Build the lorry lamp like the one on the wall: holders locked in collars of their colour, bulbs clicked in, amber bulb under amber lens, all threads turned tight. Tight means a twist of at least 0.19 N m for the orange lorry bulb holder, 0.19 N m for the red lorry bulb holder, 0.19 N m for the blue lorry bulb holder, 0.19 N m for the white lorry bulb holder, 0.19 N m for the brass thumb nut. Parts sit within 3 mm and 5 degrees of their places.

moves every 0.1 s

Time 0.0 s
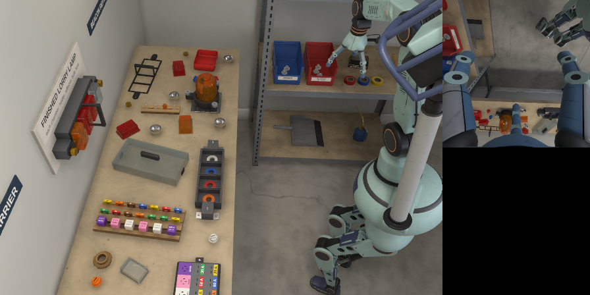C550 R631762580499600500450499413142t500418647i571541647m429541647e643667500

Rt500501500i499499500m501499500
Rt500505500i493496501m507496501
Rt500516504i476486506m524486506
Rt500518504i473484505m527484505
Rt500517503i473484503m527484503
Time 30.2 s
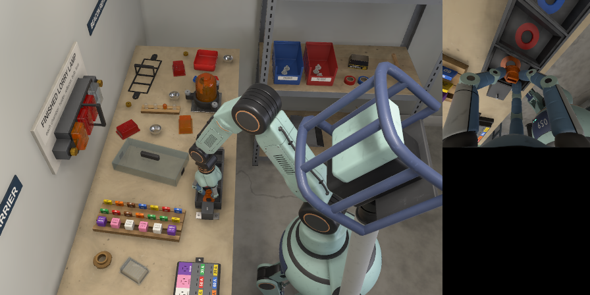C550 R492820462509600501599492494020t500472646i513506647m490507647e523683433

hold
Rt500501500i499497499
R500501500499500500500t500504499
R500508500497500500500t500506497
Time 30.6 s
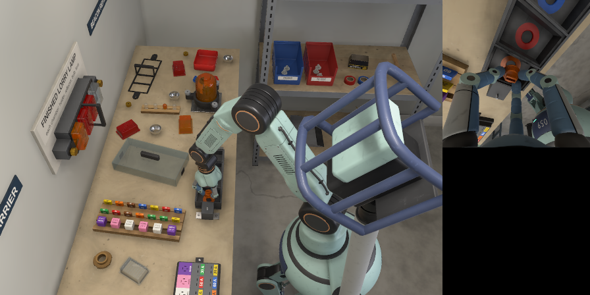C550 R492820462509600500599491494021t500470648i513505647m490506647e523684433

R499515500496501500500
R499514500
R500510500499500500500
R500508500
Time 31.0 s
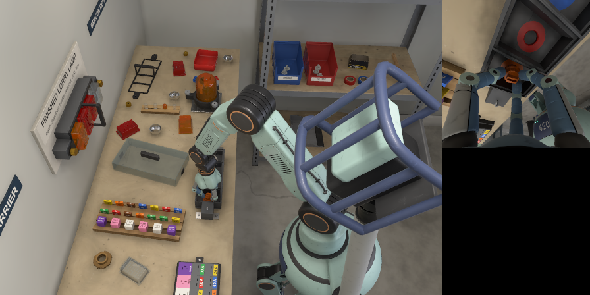C550 R492825461509600497599491494020t500471646i513506647m490507647e520687436

R501507500
R501505500t500501501i500498500
Rm499499500
R500504500t500503501
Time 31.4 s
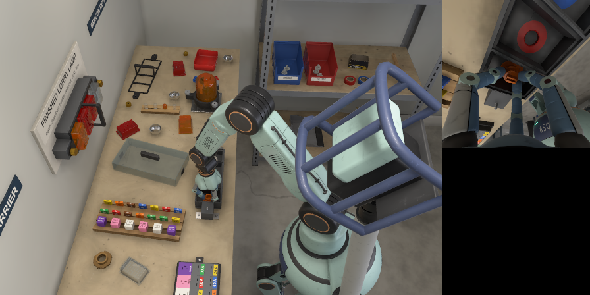C550 R492826461509600497599491494019t500470647i510506647m491507647e519688436

Rt500505500i501498499m499500500
Rt500493500i500499500m499499499
Rt500495499i500499500m499498499
hold
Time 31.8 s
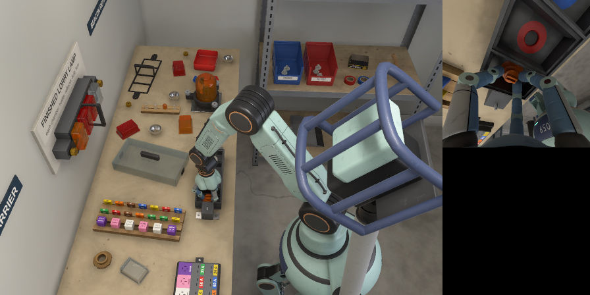C550 R492827461509600497599491494021t500466647i510507647m492507646e519688436

Rt500494499
Rm499500500
Rt500496500
hold
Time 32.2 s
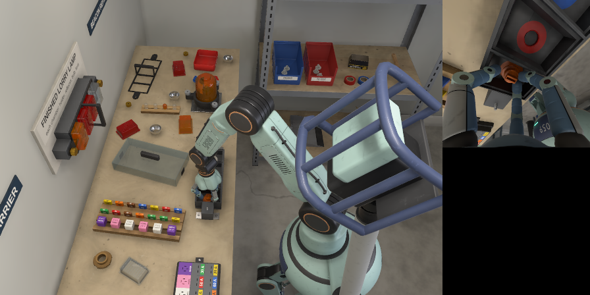C550 R492827461509600497599491494024t500462646i510506647m492507646e519688436

hold
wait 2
R500501500
R501499500
R500496500t500499501
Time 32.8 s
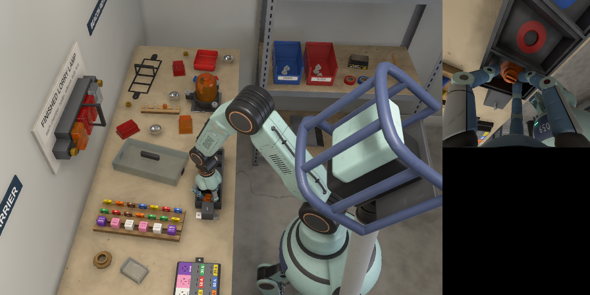C550 R492826461509600497599491494024t500461647i509506646m492507646e519688436

R500491500
R500486500
R501481500t500501499
R500471500
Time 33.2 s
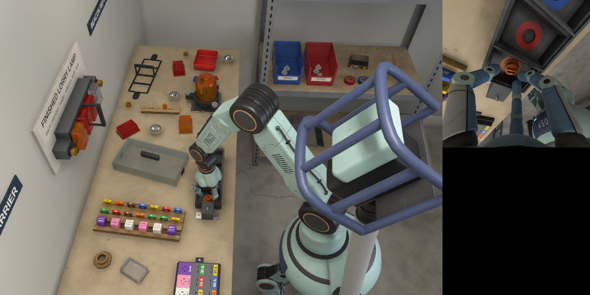C550 R492821461509600496599491494025t500461647i510505647m491507646e523684434

R500462500t500501499
R500457500
R500454500
R500454500
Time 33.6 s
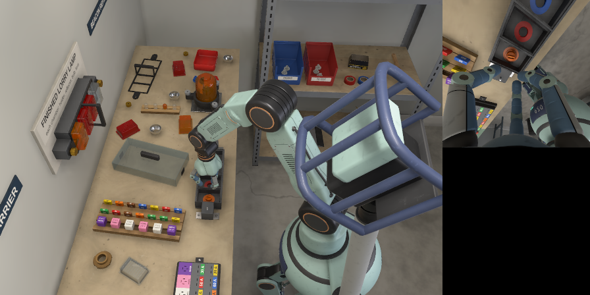C550 R492803461508600496599492494025t500462646i510505647m491507646e533676427

R500457500
R500466500
R500475500
R500487501
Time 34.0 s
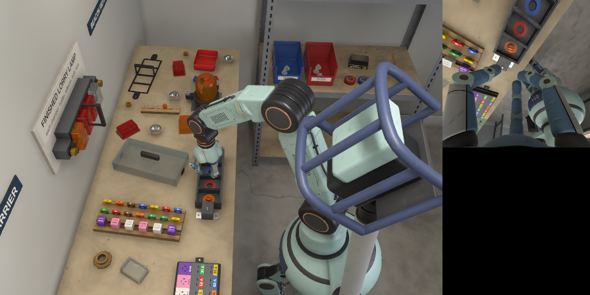C550 R492787461508600496599492494025t500462646i510505647m491507646e541671422

hold
hold
hold
hold
B500499500
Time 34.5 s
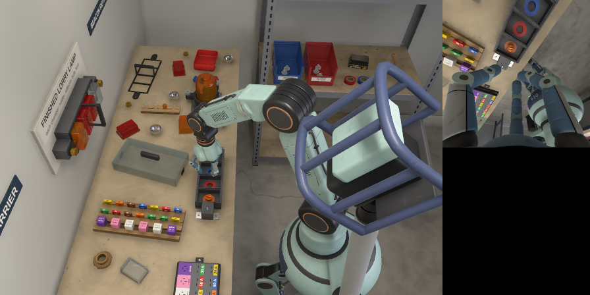C550 R492786462508600496599491494025t500462646i510505647m491507646e541671422

B500497500
R500500500 B499495501
B499493501
B499491501
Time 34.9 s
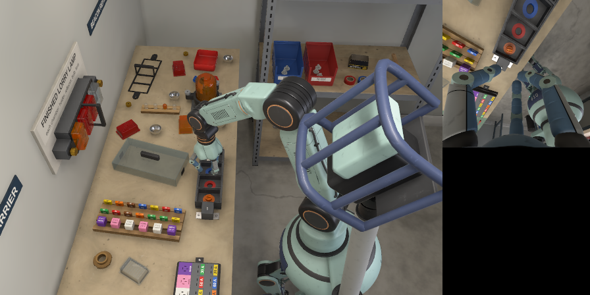C550 R492786464508600496599491494025t500462646i510505647m491507646e541671424

B499489502
B498487502
B498486502
B498484502
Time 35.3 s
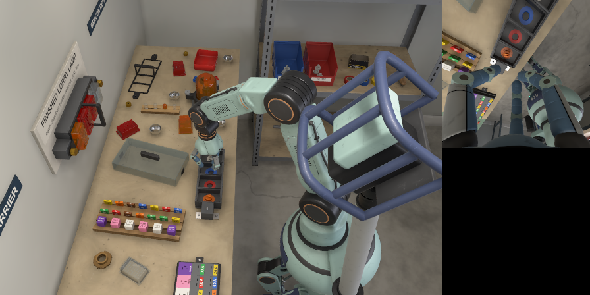C550 R493786469508600496599491495025t500462646i510505647m491507646e542671429

B498481503
B498479503
B497478503
B497476504
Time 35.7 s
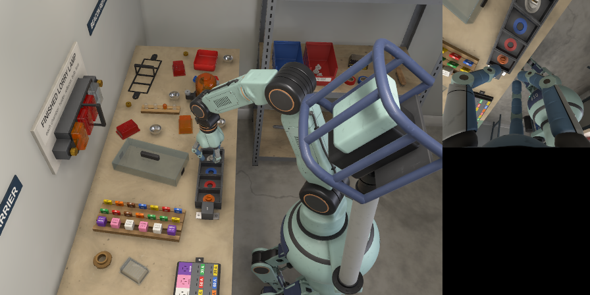C550 R494786477509600496600491496025t500462646i510505647m491507646e544671437

B497475504
B497473504
B497472504
B496470504
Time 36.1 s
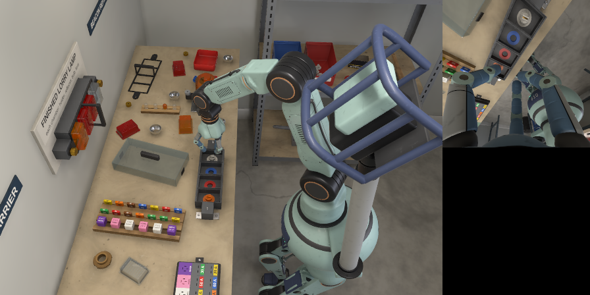C550 R495786488509600496600491497025t500462646i510505647m491507646e545671448

B496469505
B496468505
B496466505
B496465505
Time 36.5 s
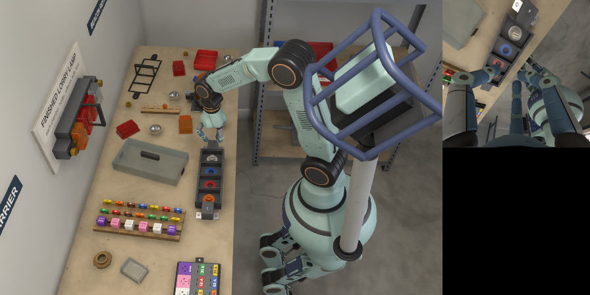C550 R497786501509600497600491499025t500462646i510505647m491507646e547671462

B496464505
B496463505
B496462505
B495462506
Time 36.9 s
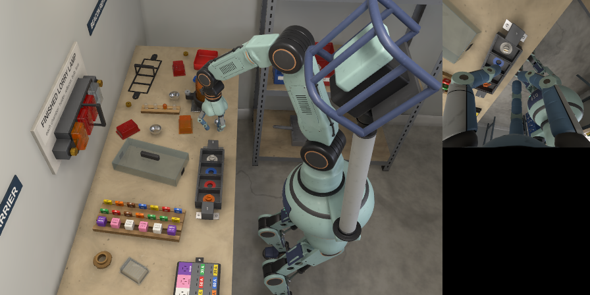C550 R498786516509600497600491500025t500462646i510505647m491507646e549671477

B495461506
B495460506
B496460506
B495460506
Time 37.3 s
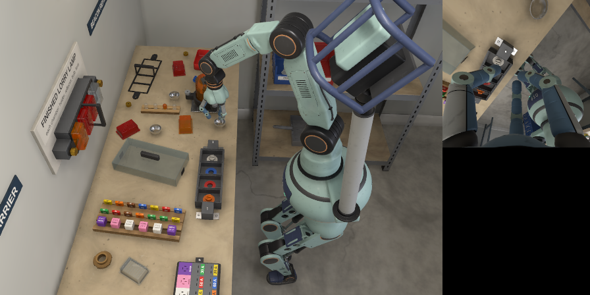C550 R499786532509600497600491502025t500462646i510505647m491507646e551671494

B495459506
B495459506
B495459506
B495459506
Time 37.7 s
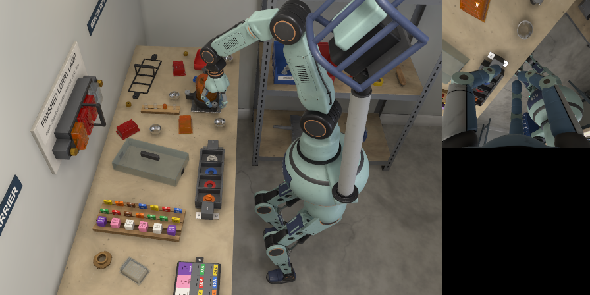C550 R500786548509600497600491504025t500462646i510505647m491507646e553671511

B495459506
B496459506
B496460506
B495460506
